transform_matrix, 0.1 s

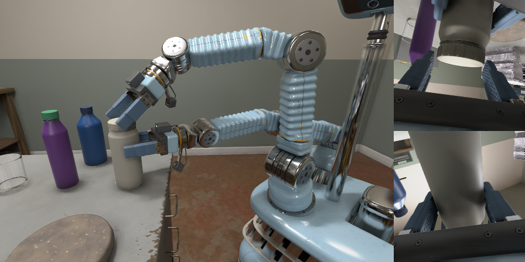R 276 643 111, 21 98 0, -98 21 0, 69. L 277 656 184, 2 77 -64, -100 2 0, 77. Camera -192 785 312, 74 -58 -34, -62 -79 0
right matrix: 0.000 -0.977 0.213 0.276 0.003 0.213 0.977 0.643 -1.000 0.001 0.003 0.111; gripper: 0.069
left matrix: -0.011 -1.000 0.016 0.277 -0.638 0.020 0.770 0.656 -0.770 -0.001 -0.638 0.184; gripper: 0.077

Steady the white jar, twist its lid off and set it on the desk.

right matrix: -0.001 -0.977 0.214 0.276 0.001 0.214 0.977 0.643 -1.000 0.001 0.001 0.111; gripper: 0.061
left matrix: -0.139 -0.976 0.168 0.278 -0.624 0.218 0.750 0.656 -0.769 -0.001 -0.639 0.184
